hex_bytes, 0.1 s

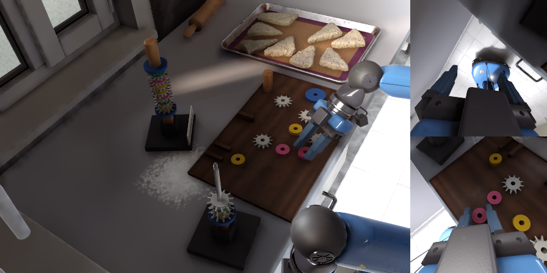R 170 780 682, -61 74 -28, -41 0 91, 35. L 104 736 293, 0 100 0, 14 0 99, 94. Base. Camera 818, -7 72 69, 99 10 0

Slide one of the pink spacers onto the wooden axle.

9047CF7BC800800800BB0800800800800800800000800800800
